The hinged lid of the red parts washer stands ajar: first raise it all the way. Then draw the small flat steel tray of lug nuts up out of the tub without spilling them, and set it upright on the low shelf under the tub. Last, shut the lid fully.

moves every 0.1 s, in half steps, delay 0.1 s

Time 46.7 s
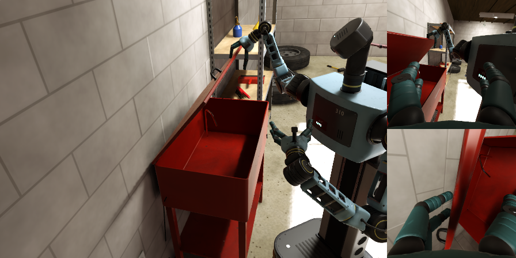C531 R544627636425566511565575492081t518495630i519592615m481592615r481493628e611659606 L574641473518489598598492481112t519566631i519434631m481434631r481566631e623693404

R591598470497482480500r500507500e600536453
R586602472497484482500r500507500e598538443
R580606474499488485500r500506500e586546433
R574612474499490487500r500504500e586542422
R568616476499494492500r500500499e576544413
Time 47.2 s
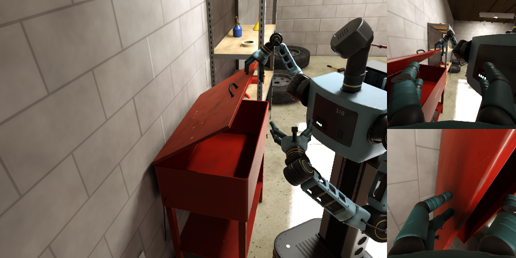C531 R564649629434575502575566499081t518495630i519592615m481592615r481498630e633668595 L574641473518490598598492481112t519566631i519434631m481434631r481566631e623693404

R562618477500498494500r500496499e561550408
R556622479499500496500r500493499e541556405
R548624480r500493499e525556403
R539626485500502500500r500493499e514552403
R534620487500504500500r500497499e506546408
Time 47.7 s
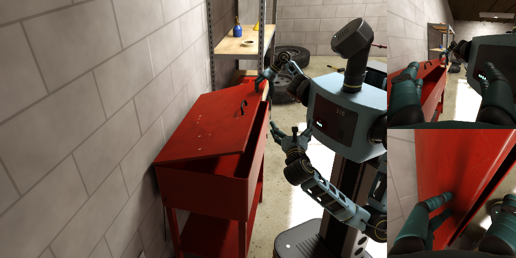C531 R577676624437578500578563500081t518495630i519592615m481592615r481493629e645680574 L574641473518490598598492481112t519566631i519434631m481434631r481566631e623693404

R528610489501504502500r500501500
R522592490499504503500t501500500r500504501
R515574494r500505501
R511556496500502500500
R507542497
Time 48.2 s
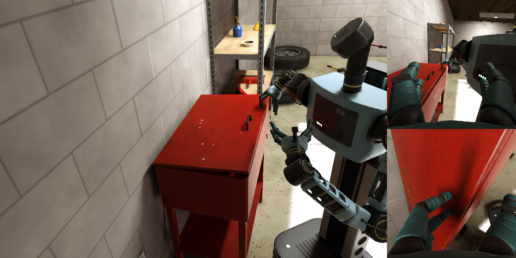C531 R582699622436576502576564498081t519494630i519592615m481592615r481493629e646687557 L574641473518490598598492481112t519566631i519434631m481434631r481566631e623693404

R504532499
R502518499t499500500
hold
Rt499501500
Rt499502500r500503499
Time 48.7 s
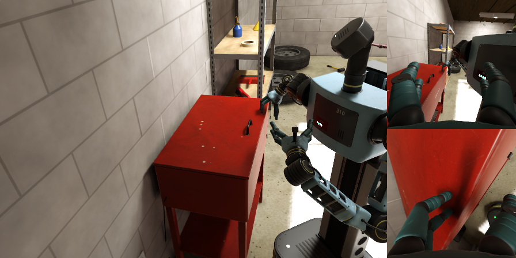C531 R583705622436576502576564498082t518494630i519592615m481592615r481494629e645688554 L574641473518489598598492481112t519566631i519434631m481434631r481566631e623693404

Rt499503499r500504498
R502496499t500502499r500503499
R507480497t501500500r500501500
R519462495t500498500r500497500
R540444493t500487500i500495504m500495504r500486501e519484504
R558438491t500466501i500486510m500486510r500461502e523480500
R573438489t500452501i500481513m500481513r500451502e528476496
